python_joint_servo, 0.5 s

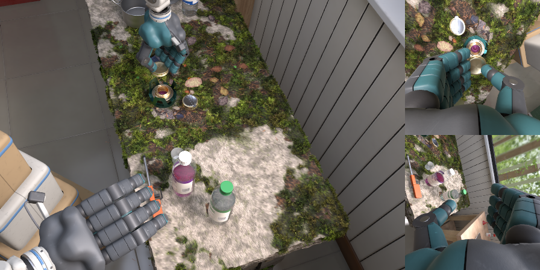R joints 23 8 98 68 -77 -28, 580 -2 364, 32 88 -34, 47 16 87, 79, tips 0 -54 181, 43 51 184, 14 51 184, -14 51 184, -43 51 184. L joints -8 59 105 58 -89 73, 342 515 161, 1 -1 -100, -46 -89 0, 24, tips 0 35 181, 43 -15 184, 14 -15 184, -14 -15 184, -43 -15 184. Torso joints 689. Camera 781 -204 1094, -19 49 -85, 89 45 7
right.servo_j([0.400, 0.139, 1.715, 1.180, -1.344, -0.496])
right.gripper.move(0.079)
right.move_thumb(0.000, -0.054, 0.181)
right.move_index(0.043, 0.051, 0.184)
right.move_middle(0.014, 0.051, 0.184)
right.move_ring(-0.014, 0.051, 0.184)
right.move_little(-0.043, 0.051, 0.184)
left.servo_j([-0.148, 1.030, 1.833, 1.020, -1.552, 1.277])
left.gripper.move(0.024)
left.move_thumb(0.000, 0.035, 0.181)
left.move_index(0.043, -0.015, 0.184)
left.move_middle(0.014, -0.015, 0.184)
left.move_ring(-0.014, -0.015, 0.184)
left.move_little(-0.043, -0.015, 0.184)
torso.move(0.689)

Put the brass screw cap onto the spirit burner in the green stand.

right.servo_j([0.400, 0.139, 1.715, 1.182, -1.344, -0.497])
right.gripper.move(0.080)
right.move_thumb(0.000, -0.055, 0.181)
right.move_middle(0.014, 0.052, 0.184)
left.servo_j([-0.147, 0.968, 1.801, 0.954, -1.553, 1.244])
left.gripper.move(0.010)
left.move_thumb(0.000, 0.022, 0.178)
left.move_index(0.043, -0.009, 0.182)
left.move_middle(0.014, -0.008, 0.182)
left.move_ring(-0.014, -0.009, 0.182)
left.move_little(-0.043, -0.009, 0.182)
